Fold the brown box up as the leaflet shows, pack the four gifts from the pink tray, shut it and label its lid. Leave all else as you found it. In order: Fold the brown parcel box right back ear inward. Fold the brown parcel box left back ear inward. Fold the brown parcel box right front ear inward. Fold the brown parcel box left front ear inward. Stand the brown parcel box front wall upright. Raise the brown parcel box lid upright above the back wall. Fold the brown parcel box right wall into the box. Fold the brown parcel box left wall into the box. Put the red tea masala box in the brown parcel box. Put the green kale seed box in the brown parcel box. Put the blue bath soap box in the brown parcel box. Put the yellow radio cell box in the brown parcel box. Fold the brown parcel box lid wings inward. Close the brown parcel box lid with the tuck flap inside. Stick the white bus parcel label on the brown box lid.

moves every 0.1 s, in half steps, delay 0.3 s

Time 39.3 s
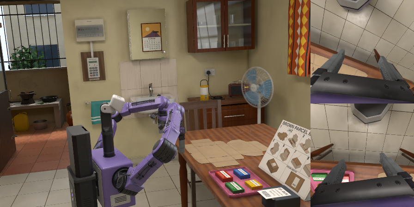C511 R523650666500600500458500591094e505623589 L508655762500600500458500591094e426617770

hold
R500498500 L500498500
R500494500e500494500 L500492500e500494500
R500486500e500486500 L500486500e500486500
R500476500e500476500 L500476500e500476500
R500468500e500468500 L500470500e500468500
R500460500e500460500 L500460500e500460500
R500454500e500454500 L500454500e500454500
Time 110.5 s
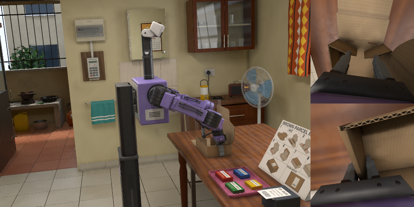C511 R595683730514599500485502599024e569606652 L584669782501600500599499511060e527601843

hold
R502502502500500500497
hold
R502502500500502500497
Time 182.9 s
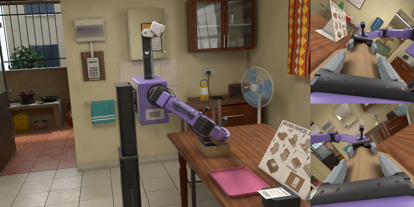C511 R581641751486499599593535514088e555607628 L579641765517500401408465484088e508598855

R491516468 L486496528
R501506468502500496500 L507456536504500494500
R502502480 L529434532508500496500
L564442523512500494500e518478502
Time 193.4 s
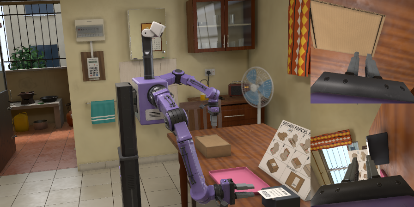C511 R597664561600499500501600500024e521593601 L593648777500600500483500599021e539566836

R520500500
R508500500500500502500
hold
hold
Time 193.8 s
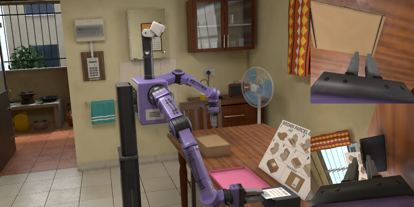C511 R606668561600499500501600500024e525602605 L593648777500600500483500599021e539566836

hold
R500500500500500500476
hold
hold
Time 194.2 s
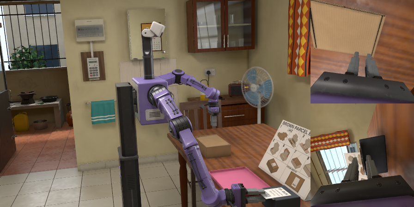C511 R607668561600500500500600500024e525602605 L593648777500600500483500599021e539566836

hold
R498500500
R498494500
R496482502
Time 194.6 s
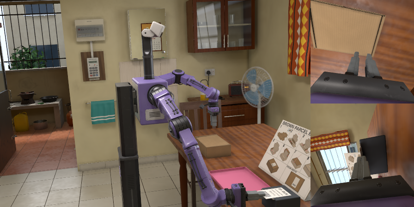C511 R607668561600500500500600500000e526602605 L593648777500600500483500599021e539566836

R484450514
R471424533
R465424571
R472448605
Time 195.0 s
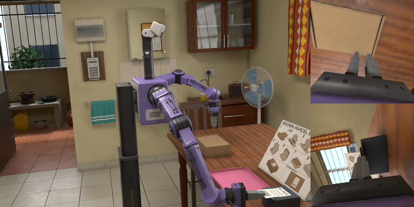C511 R607666561600500500500600500000e525600604 L593648777500600500483500599021e539566836

R478476628
R484490634
R484494636
R484494636
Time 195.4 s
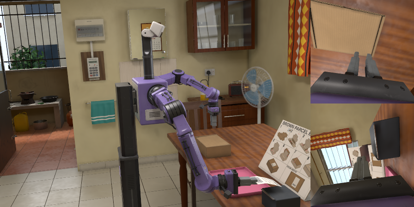C511 R602655573600501499499600500000e519582599 L592648777500600500483500599021e539566836

R482494636e500488500 Le500502500
R482496636e506498502
R484496636
R484496636
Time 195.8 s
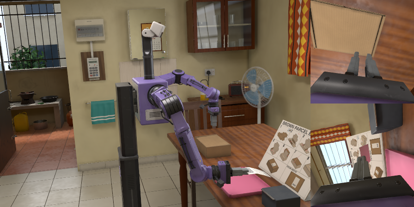C511 R599654594600501499499600500000e516575598 L593648777500600500483500599021e539566836

R484496636
R482496634
R484494634
R484496634
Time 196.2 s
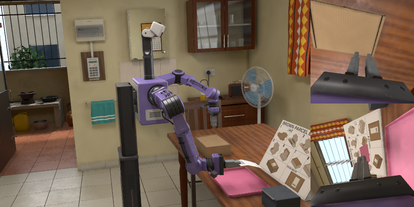C511 R596654620600501500499600500000e517575598 L593648777500600500483500599021e539566836

R484496634
R482498634
R480500632e532580525
R480500634e531590533
